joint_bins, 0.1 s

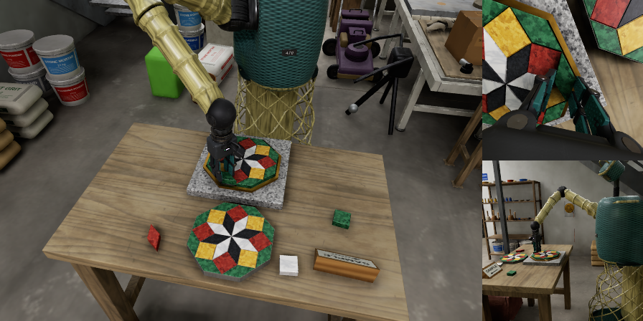R joints 130 38 27 111 113 50 16, 691 -288 75, -1 -1 -100, 51 -86 0, 34. Torso joints 635. Base. Camera 1458 -282 852, -72 5 -69, 6 100 1

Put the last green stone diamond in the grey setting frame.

128 128 128 128 128 128 128 55 128 128 128 128
